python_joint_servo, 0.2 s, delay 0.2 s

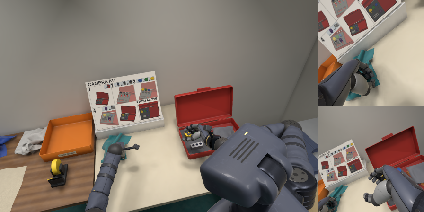R joints 73 52 -86 136 11 -76 153, 524 -95 201, 55 67 -50, 77 -63 0, 40, tips 15 19 124, 21 74 125, 4 74 125, -13 75 122, -27 77 109. L joints 55 35 -57 76 44 -57 25, 685 219 14, 4 0 -100, -98 18 -4, 6, tips 17 -42 120, 21 -61 123, 4 -65 124, -13 -65 122, -28 -66 109. Torso joints 647. Base. Camera -77 249 977, 72 -26 -64, -39 -92 -7
right.servo_j([1.267, 0.903, -1.492, 2.380, 0.185, -1.330, 2.675])
right.gripper.move(0.040)
right.move_thumb(0.015, 0.019, 0.124)
right.move_index(0.021, 0.074, 0.125)
right.move_middle(0.004, 0.074, 0.125)
right.move_ring(-0.013, 0.075, 0.122)
right.move_little(-0.027, 0.077, 0.109)
left.servo_j([0.962, 0.616, -0.989, 1.334, 0.773, -1.000, 0.444])
left.gripper.move(0.006)
left.move_thumb(0.017, -0.042, 0.120)
left.move_index(0.021, -0.061, 0.123)
left.move_middle(0.004, -0.065, 0.124)
left.move_ring(-0.013, -0.065, 0.122)
left.move_little(-0.028, -0.066, 0.109)
torso.move(0.647)
base.move(0.000, 0.000, 0.000)

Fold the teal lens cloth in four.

right.servo_j([1.267, 0.902, -1.492, 2.378, 0.185, -1.330, 2.674])
right.move_index(0.021, 0.073, 0.125)
right.move_ring(-0.013, 0.074, 0.122)
left.servo_j([0.959, 0.615, -0.990, 1.329, 0.771, -0.995, 0.443])
left.gripper.move(0.014)
left.move_thumb(0.016, -0.033, 0.123)
left.move_index(0.021, -0.062, 0.124)
left.move_middle(0.004, -0.063, 0.125)
left.move_ring(-0.013, -0.060, 0.122)
left.move_little(-0.028, -0.062, 0.109)
